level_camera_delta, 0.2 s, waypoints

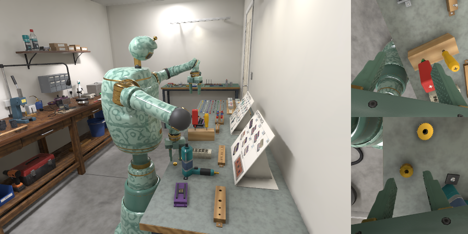R -22 566 1043, 0 100 -1, 99 0 12, 40. L 136 288 1548, 0 100 -1, 71 -1 -70, 68. Base. Camera 613, -1 29 96, 100 4 0

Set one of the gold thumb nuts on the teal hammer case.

R499506501 L500500500 B500500500
